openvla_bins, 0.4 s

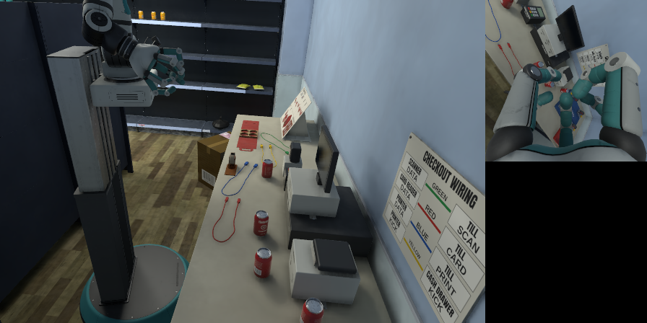R -184 -235 871, 81 47 35, 20 35 -92, 27, tips 0 -26 145, 25 -8 108, 18 25 131, 4 -6 110, -29 -9 132. Base. Camera 760, 5 -88 -46

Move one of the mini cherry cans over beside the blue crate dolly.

144 166 126 162 163 144 62 128 128 128 128 128 128 131 132 133 132 122 119 124 126 133 128 128 128
